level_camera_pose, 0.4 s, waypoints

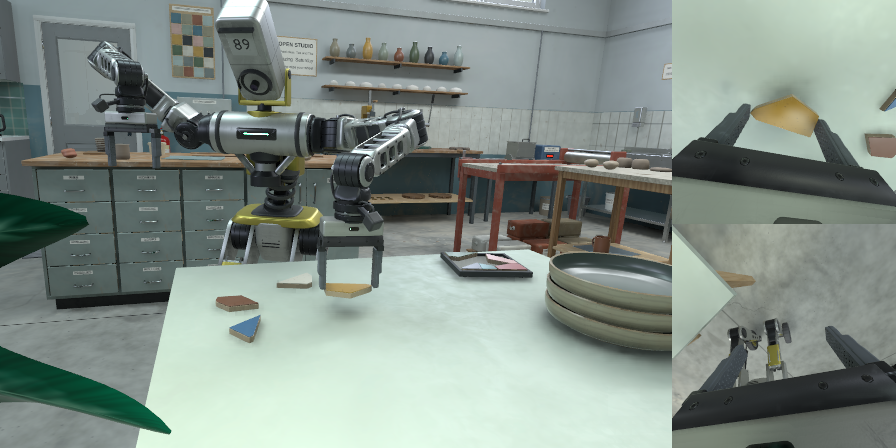R -499 101 1106, 0 100 0, -98 0 18, 110. L 33 283 792, 0 100 0, -98 0 -17, 90. Base. Camera 341, 1 21 98, 100 -3 0
R375525527500600500402500518110 L508571448500600500402500483090 B500500500

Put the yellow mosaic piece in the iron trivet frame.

L538569475500600500407500463082
